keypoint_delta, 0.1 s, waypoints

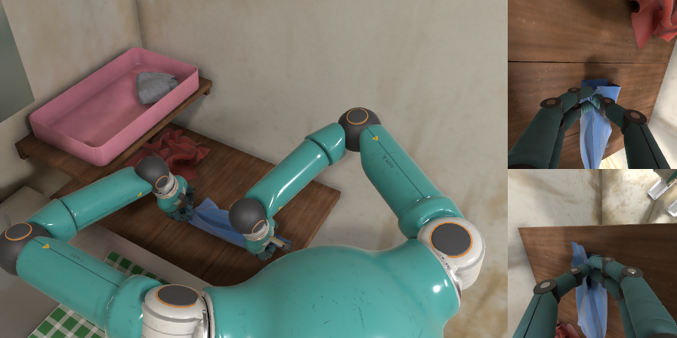R 50 963 765, 22 89 40, -45 46 -77, 0, tips 0 -12 145, 12 3 145, -12 3 147. L -155 964 880, 22 90 38, 46 -44 77, 0, tips 0 8 146, 12 -7 147, -12 -6 147. Base. Camera 1848, 1 68 73, 100 -2 0

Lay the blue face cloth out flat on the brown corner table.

R476536457t500516492i500491496m500487493 L470536456503498503499502497t500483492i500514494m500512494 B500500500
